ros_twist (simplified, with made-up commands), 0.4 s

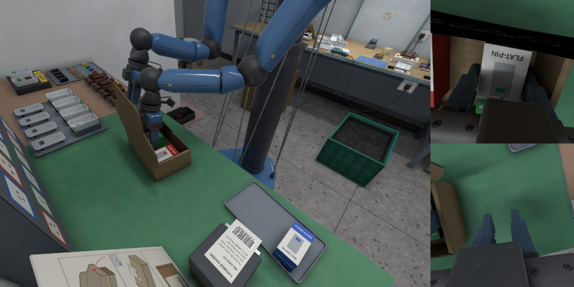R 507 -211 121, 35 0 -94, 0 -100 0, 25. L 529 -47 42, 21 0 -98, -1 -100 0, 61. Base. Camera 708 524 542, -49 -55 -67, -78 62 6

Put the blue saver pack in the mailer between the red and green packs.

right_twist: {linear: {x: 0.000, y: 0.000, z: 0.000}, angular: {x: 0.00, y: 0.00, z: 0.00}}
right_gripper: {position: 0.025}
left_twist: {linear: {x: 0.000, y: 0.000, z: 0.067}, angular: {x: 0.00, y: 0.00, z: 0.00}}
left_gripper: {position: 0.061}
cmd_vel: {linear: {x: 0.000, y: 0.000}, angular: {z: 0.000}}
